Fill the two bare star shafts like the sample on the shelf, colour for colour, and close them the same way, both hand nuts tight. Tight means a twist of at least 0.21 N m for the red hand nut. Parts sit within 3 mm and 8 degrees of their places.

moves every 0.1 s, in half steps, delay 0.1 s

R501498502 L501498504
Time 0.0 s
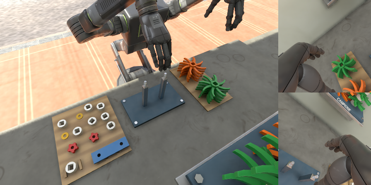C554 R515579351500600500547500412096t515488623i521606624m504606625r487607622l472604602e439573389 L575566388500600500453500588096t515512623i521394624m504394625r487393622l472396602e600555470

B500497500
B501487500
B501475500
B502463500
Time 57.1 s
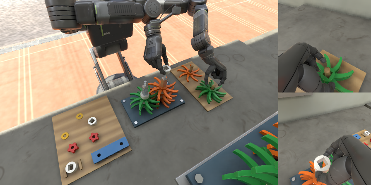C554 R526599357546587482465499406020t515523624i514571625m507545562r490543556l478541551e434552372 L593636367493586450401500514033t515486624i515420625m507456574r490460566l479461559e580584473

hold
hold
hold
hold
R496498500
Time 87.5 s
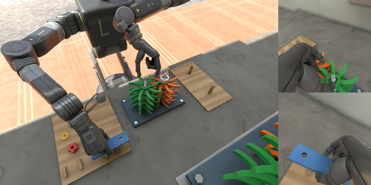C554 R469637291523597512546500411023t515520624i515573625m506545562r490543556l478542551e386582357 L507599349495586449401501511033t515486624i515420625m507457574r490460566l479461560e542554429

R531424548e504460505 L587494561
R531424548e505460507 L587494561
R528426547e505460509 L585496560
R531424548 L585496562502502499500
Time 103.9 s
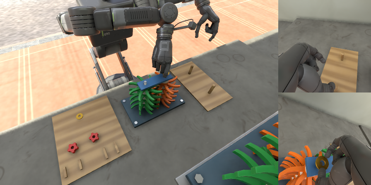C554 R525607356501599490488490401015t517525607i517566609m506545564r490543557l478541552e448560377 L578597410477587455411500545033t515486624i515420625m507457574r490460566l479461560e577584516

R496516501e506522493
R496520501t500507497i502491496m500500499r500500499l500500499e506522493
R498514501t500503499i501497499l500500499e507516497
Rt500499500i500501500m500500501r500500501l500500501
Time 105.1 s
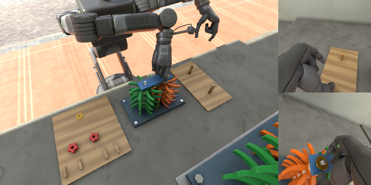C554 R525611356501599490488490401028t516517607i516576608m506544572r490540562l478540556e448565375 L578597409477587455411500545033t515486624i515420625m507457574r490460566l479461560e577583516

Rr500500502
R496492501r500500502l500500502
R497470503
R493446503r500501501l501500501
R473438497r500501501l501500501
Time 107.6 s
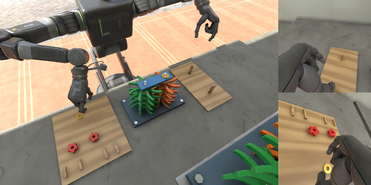C554 R435638334500600499488499401027t516517606i516576608m506544574r490540566l478539559e360577367 L578597409477587455411500545033t515486624i515420625m507457574r490460566l479461560e577584516

R434550491
R462528495
hold
hold
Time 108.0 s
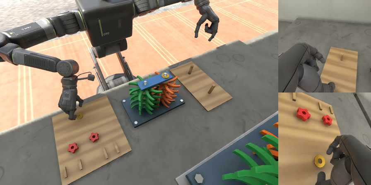C554 R422649332500600500488500401027t516517606i516576608m506544574r490540566l478539559e349584374 L578596409477587455411500545033t515486624i515420625m507457574r490460566l479461560e577583516

hold
hold
hold
hold
R500498500
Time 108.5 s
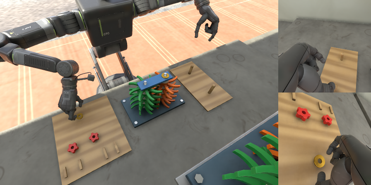C554 R422649332500600500488500401027t516517606i516576608m506544574r490540566l478539559e349584374 L578597409477587455411500545033t515486624i515420625m507457574r490460566l479461560e577583516

hold
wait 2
R496514491
R496532482499502498500
R497538486
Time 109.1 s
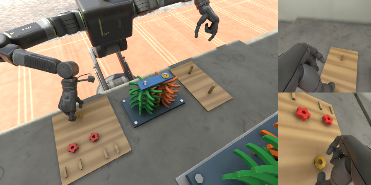C554 R422651331500600500487500401027t516517606i516576608m506544574r490540566l478539559e350584373 L578597410477587455411500545033t515486624i515420625m507457574r490460566l479461560e577583516

R498532494
R497518499500500500500
hold
Rt501505500i501494500
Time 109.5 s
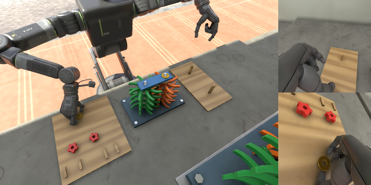C554 R422656329500600499487500401027t516517606i516576607m506544574r490540566l478539559e351586373 L578596410477587455411500545033t515486624i515420625m507457574r490460566l479461560e577583516

Rt501511500i501489500
Rt501511500i501488500
Rt501508500i501496500
Rt500500501
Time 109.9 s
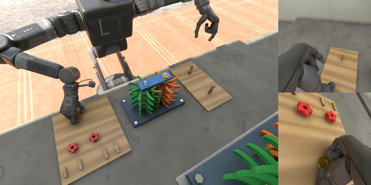C554 R422656329500600500487500401016t517525606i517568607m506544574r490540566l478539559e351586372 L578597410477587455411500545033t515486624i515420625m507457574r490460566l479461560e577583516

Rt500498499i501496498m500500498r500500498l501500499
Rm500500497r500500497l501500497
Rm500500497r500500497
Rt500502500i500496500m500500497r500500497
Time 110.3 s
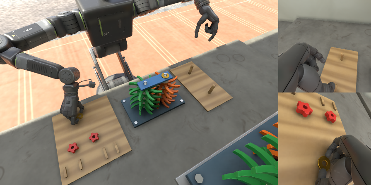C554 R422657329500600500487500401017t517523605i518567606m506544572r490540564l479539557e351586372 L578597409477587455411500545033t515486624i515420625m507457574r490460566l479461560e577583516

Rt500503500i500495500r500501498l500501498
hold
Rt500504499i501494498m500500498r500501498l500501498
R499500503
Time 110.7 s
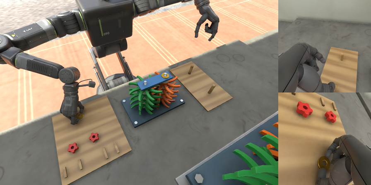C554 R422656329500600500487500401016t517524606i517567607m506544569r490541561l479540555e351586372 L578597410477587455411500545033t515486624i515420625m507457574r490460566l479461560e577583516

R499490503t500504499i501492498m500500497r500501498l500501498
R498478501
R498468501t500507497i502489496m500501498r499501498
R510454505t500509496i502488495m500501498r499501498l500500499
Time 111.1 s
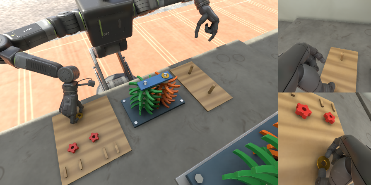C554 R422654329500600500487500401015t518525607i517566608m506544566r490542559l478541553e350586373 L578597409477587455411500545033t515486624i515420625m507457574r490460566l479461560e577584516

R534438511e520472486
R561426513e547458472
R579428517m500500498r500501498l500501499
R589432520
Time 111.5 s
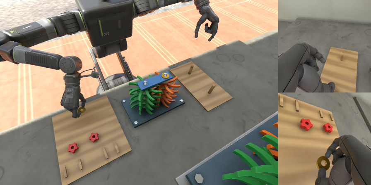C554 R431641331500600500487500401016t518525607i517566608m506545564r490543557l478541552e355580370 L578596409477587455411500545033t515486624i515420625m507457574r490460566l479461560e577584516

R592436523
R591436521
R589434522e588454479
R589434522e589454486
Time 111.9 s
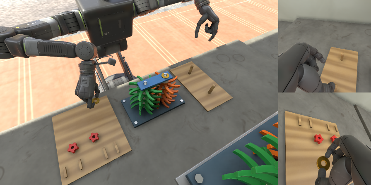C554 R450628335500600500487500401016t518525607i517566608m506545563r490543556l478542551e372572363 L578597409477587455411500545033t515486624i515420625m507457574r490460566l479461560e577583516

R589434522e589456492
R589436522e591460498
R589434522e589460505
R589440522
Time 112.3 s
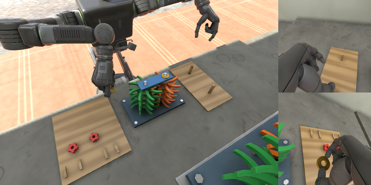C554 R470614340500600500487500401016t518525607i517566608m506545563r490543556l478542551e391562361 L578596409477587455411500545033t515486624i515420625m507457574r490460566l479461560e577583516

R591448521
R591460521
R587480521
R562494517
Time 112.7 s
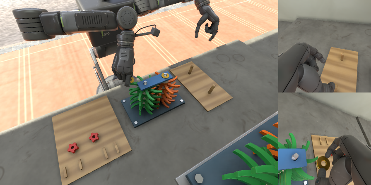C554 R490604344500600500487500401016t518525607i517566608m506545563r490543556l478542551e412556364 L578597409477587455411500545033t515486624i515420625m507457574r490460566l479461560e577584516

R529498508
hold
hold
hold
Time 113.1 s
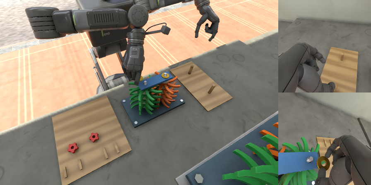C554 R496604346500600500487500401016t518525607i517566608m506545563r490543556l478542551e420556365 L578597409477587455411500545033t515486624i515420625m507457574r490460566l479461560e577584516

hold
R518502497502498495500
R538506492503498490500
R534512494503498490500
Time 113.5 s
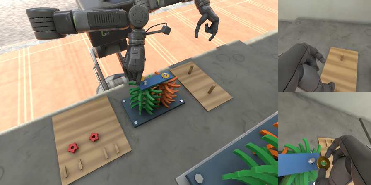C554 R499605345502600501487501401016t518525607i517566608m506545563r490543556l478542551e421556365 L578597410477587455411500545033t515486624i515420625m507457574r490460566l479461560e577584516

R518514497t498509496i502488495
R504512500501500497500
R498512501
R496516501
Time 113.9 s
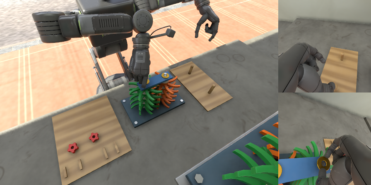C554 R503608344506600502488503401015t516525607i517566609m506545563r490543556l478542551e424559365 L578597409477587455411500545033t515486624i515420625m507457574r490460566l479461560e577584516

R496520501t500507497i502490496
Rt500502499i501497499
R498502501t500499500i500501500
Rt500498500
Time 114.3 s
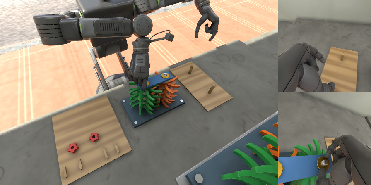C554 R503611344505600502488503401015t516525607i518566609m506545563r490543556l478542551e424560364 L578597409477587455411500545033t515486624i515420625m507457574r490460566l479461560e577584516

Rt500497500i499503500
Rt500496500i499506500m500499502r500499502l500499501
Rt499493500i499509499m500499506r500498503l500498503
Rt499495499r500497504l501498505
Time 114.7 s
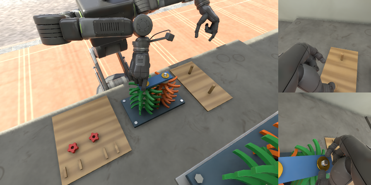C554 R503611345506600502488503401022t516521607i517571609m506544564r490543557l478541552e424560364 L578597409477587455411500545033t515486624i515420625m507457574r490460566l479461560e577584516

Rt500498499m500500506r500499505l501499503
Rm500500506
Rr500500504l500500502
Rm500500503r500500502l500500503
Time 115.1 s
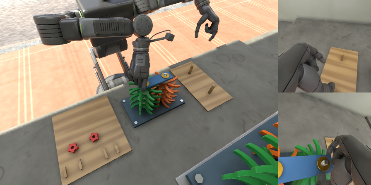C554 R503611345506600502488503401027t516517606i516577608m506544572r490541563l478540556e424560364 L578597409477587455411500545033t515486624i515420625m507457574r490460566l479461560e577584516

R496494501r500500502l500500502
R496476500r500500502l501500501
R494454500l501500501
R487442499
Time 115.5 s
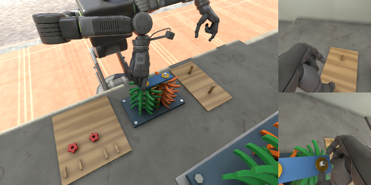C554 R503608344506600502488503401027t516517606i516577608m506544574r490541566l479540558e424560364 L578597409477587455411500545033t515486624i515420625m507457574r490460566l479461560e577584516

R473442497l500499501
R448458494
R424478490
R424492490
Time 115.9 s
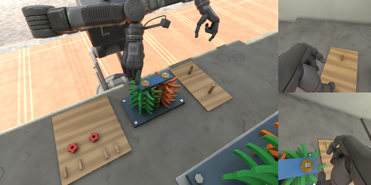C554 R496598343506600502488503401027t516517606i516577608m506544574r490541566l478539560e418555365 L578597410477586455411500545033t515486624i515420625m507457574r490460566l479461560e577584516

R438494494
R468496499
hold
hold
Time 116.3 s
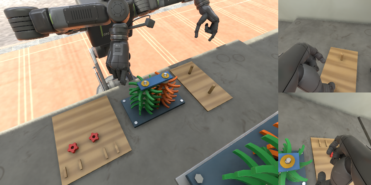C554 R485598342506600502488503401027t516517606i516577608m506544574r490541566l478539560e406555363 L578597409477587455411500545033t515486624i515420625m507457574r490460566l479461560e577584516

hold
hold
R496498500
R496498500
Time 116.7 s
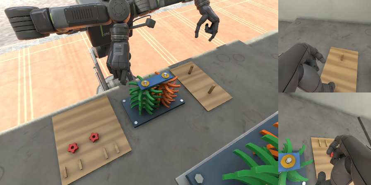C554 R486598342506600502488503401027t516517606i516577608m506544574r490541566l478539560e406555363 L578597409477587455411500545033t515486624i515420625m507457574r490460566l479461560e577584516

R493498498
hold
hold
hold
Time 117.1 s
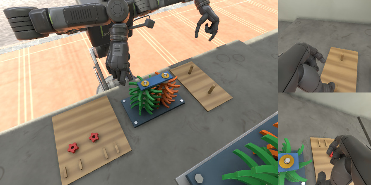C554 R485598342506600502488503401027t516517606i516577608m506544574r490541566l478539560e406555363 L578597409477587455411500545033t515486624i515420625m507457574r490460566l479461560e577584516

hold
Rt501498504i499503505
Rt503491513i498512514
Rt500481516i499522515
Rt497475511i500523508
Rt499482504i501513502
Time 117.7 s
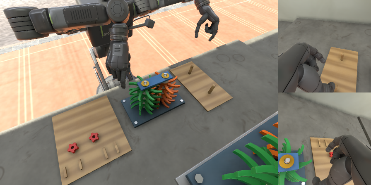C554 R485598342506600502488503401052t517503622i514596624m506544574r490541566l478539560e406555363 L578597409477587455411500545033t515486624i515420625m507457574r490460566l479461560e577584516

Rt499490500i501505500
hold
hold
R483510489500496500500t499507501i500498501
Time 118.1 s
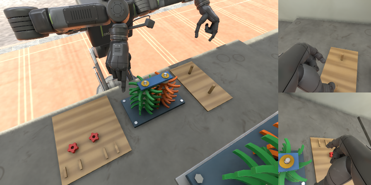C554 R485598342506600502488503401071t516489623i515605624m506544574r490541566l478539560e406555363 L578597409477587455411500545033t515486624i515420625m507457574r490460566l479461560e577584516

R467522474498492501500t500513502i500492502
R448534458498486501500t500516501i500489501
R436544449498482501500t500513500i500488500e426532490
R430548445498482501500t500510500i500489500e422536493
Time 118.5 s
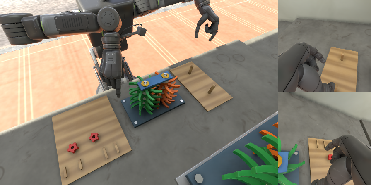C554 R478603335505600502495502400051t515503625i515595626m506544574r490541566l478539560e399558362 L578597409477587455411500545033t515486624i515420625m507457574r490460566l479461560e577584516

R430546445499482503500i500488500e425534499
R432548444499480503500t500504500i500494500
R432548444498480501500i500496500
R432546444498482501500t500505500i500497500
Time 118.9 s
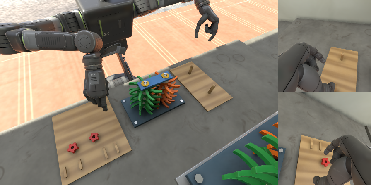C554 R463614323503600501510501400037t515511625i515583625m506544574r490541566l478539560e382566361 L578597409477587455411500545033t515486624i515420625m507457574r490460566l479461560e577584516

R430546445499482503500t499500500i500498500
R430548445499482503500t500503500i500495500
R429548443498482501500t500499500i500501500
R432548444498482501500i500501500
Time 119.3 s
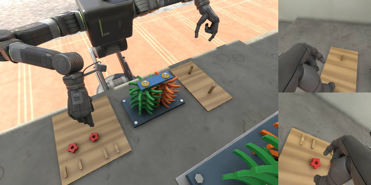C554 R449625311501600501523501403032t515514625i515579625m506544574r490541566l478539560e369575363 L578597409477587455411500545033t515486624i515420625m507457574r490460566l479461560e577584516

R432548444498486501500
R433546446498490501500e471518513
R433546446498492501500
R439540451
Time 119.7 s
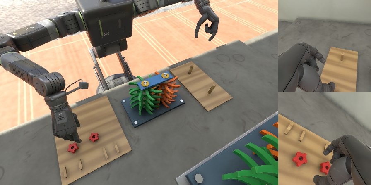C554 R434635299500600501533500406034t515513625i515581625m506544574r490541566l478539560e361581366 L578596409477587455411500545033t515486624i515420625m507457574r490460566l479461560e577584516

R450534459
R472518476
R489506493
hold
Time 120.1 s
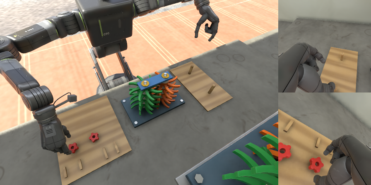C554 R426642292500600500534500406034t515513625i515581625m506544574r490541566l478539560e359584367 L578597409477587455411500545033t515486624i515420625m507457574r490460566l479461560e577584516

hold
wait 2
R503496503500498500500
hold
hold
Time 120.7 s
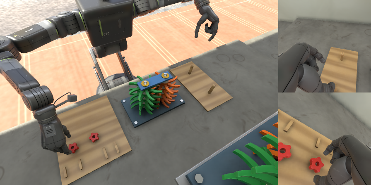C554 R426642292500600500534500406034t515513625i515581625m506544574r490541566l478539560e358584367 L578597409477587455411500545033t515486624i515420625m507457574r490460566l479461560e577584516

hold
R502516493
R503534484
R501542487
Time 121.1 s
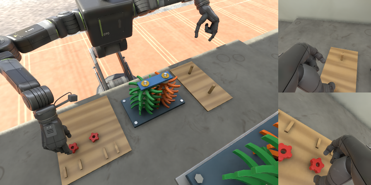C554 R427643291500600500535500406034t515513625i515581625m506544574r490541566l478539560e359585367 L578596409477587455411500545033t515486624i515420625m507457574r490460566l479461560e577584516

R500536496498500501500
R498520501
R499504503
hold
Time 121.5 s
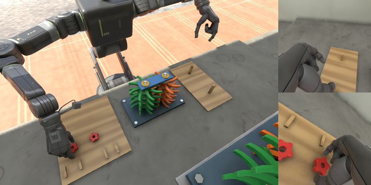C554 R427650289500600500535500406034t515513625i515581625m506544574r490541566l478539560e361587365 L578597409477587455411500545033t515486624i515420625m507457574r490460566l479461560e577584516

Rt500503500i500497500
Rt500508500i500492500
Rt500512500i500488500
Rt500511500i500488500
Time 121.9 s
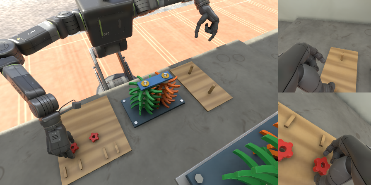C554 R427650290500600500535500406029t515516625i515577625m506544574r490541566l478539560e361587365 L578597409477587455411500545033t515486624i515420625m507457574r490460566l479461560e577584516

Rt500510500i500495500
Rt500503499i500496499
Rt501510497i502488497m500500498r500500497l501501498
Rt502516495i503480494m500500497
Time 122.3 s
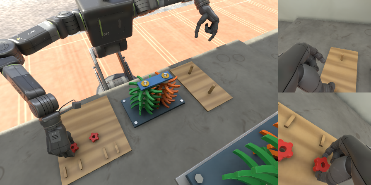C554 R427650290500600500535500406019t515523625i515571626m506544574r490541566l478539560e361587365 L578597409477587455411500545033t515486624i515420625m507457574r490460566l479461560e577584516

Rt502519495i503480494m500500497r500500497l501500497
Rt501520495i502480494m500500497r500500497l501500498
R499492503m500500497r500500497l500500498
R498472501m500500497r500500497l500500498
R503450503m500500497r500500497l500500498
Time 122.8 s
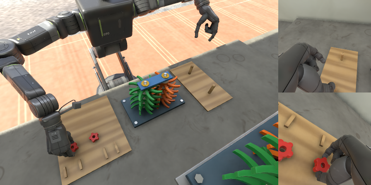C554 R427650290500600500535500406018t515523624i515569625m506544569r490540562l479540556e361587366 L578597409477587455411500545033t515486624i515420625m507457574r490460566l479461560e577584516

R523434515500494500500
R543430529500488500500t502521495m500500497r500501497l500501498
R562434539500482500500
R573442545500478500500m500500497l500501498e522470492
